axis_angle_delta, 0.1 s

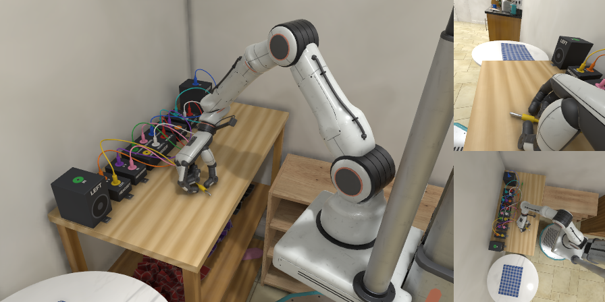R 525 61 838, -39 15 -91, 32 95 2, 8, tips 25 46 154, 25 88 157, 9 61 105, -14 57 94, -30 55 84. Base. Camera -112 773 1620, 50 -67 -55, -80 -60 1

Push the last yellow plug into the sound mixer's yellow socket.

position: -0.1 0.0 -0.1; gripper: 0.1; thumb: 0.0 0.4 0.1; index: 0.1 -0.5 0.0; middle: 0.0 0.1 0.0; ring: 0.0 0.0 0.0; little: 0.0 0.0 0.0
base: 0.0 0.0 0.0
